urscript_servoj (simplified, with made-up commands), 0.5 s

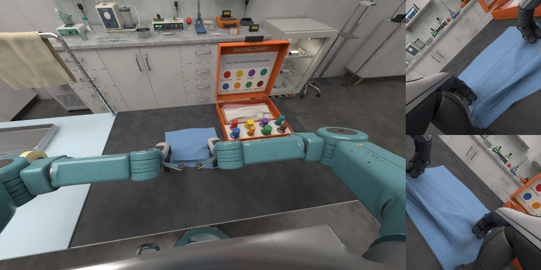R joints 65 33 -89 123 20 -90 89, 428 -89 15, 0 -1 -100, 100 1 0, 66, tips 15 9 124, 20 91 123, 3 88 124. L joints 69 34 -93 124 21 -89 92, 430 95 17, 1 0 -100, -100 0 -1, 59, tips 15 -10 125, 21 -84 125, 4 -83 125. Torso joints 273. Base. Head -8 52. Camera 156 -10 521, 61 -9 -79, -14 -99 0
right: servoj([1.1411, 0.5829, -1.5616, 2.1540, 0.3465, -1.5743, 1.5539])
right: rq_move(80)
right: set_thumb([0.015, 0.009, 0.124])
right: set_index([0.020, 0.091, 0.123])
right: set_middle([0.003, 0.088, 0.124])
left: servoj([1.2023, 0.6017, -1.6223, 2.1634, 0.3668, -1.5501, 1.6049])
left: rq_move(99)
left: set_thumb([0.015, -0.010, 0.125])
left: set_index([0.021, -0.084, 0.125])
left: set_middle([0.004, -0.083, 0.125])
set_torso([0.273])
set_base([0.000, 0.000, 0.0000])
set_head([-0.1387, 0.9072])

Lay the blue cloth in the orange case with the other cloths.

right: servoj([1.1253, 0.5856, -1.5707, 2.1688, 0.3272, -1.5821, 1.5651])
right: rq_move(140)
right: set_thumb([0.016, 0.024, 0.123])
right: set_index([0.021, 0.079, 0.125])
right: set_middle([0.005, 0.085, 0.125])
left: servoj([1.1854, 0.6014, -1.6322, 2.1739, 0.3453, -1.5588, 1.6163])
left: rq_move(101)
left: set_middle([0.004, -0.084, 0.125])
